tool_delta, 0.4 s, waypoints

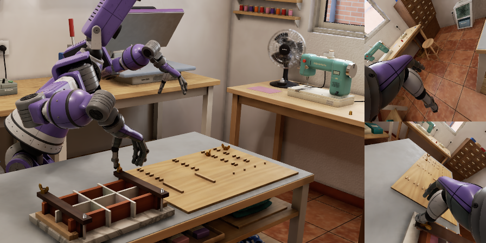R -144 559 1509, 0 100 0, 75 0 66, 52, tips 17 10 125, 22 78 126, 4 77 125, -13 78 122. L -24 533 2414, 0 100 0, -99 0 -11, 96, tips 15 12 123, 21 -106 124, 4 -106 125, -13 -107 122. Base. Camera 654, 1 27 96, 100 -4 0

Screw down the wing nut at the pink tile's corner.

R474508500500500500490t499511499i500500500m500500500r500500500 L500500500 B500500500
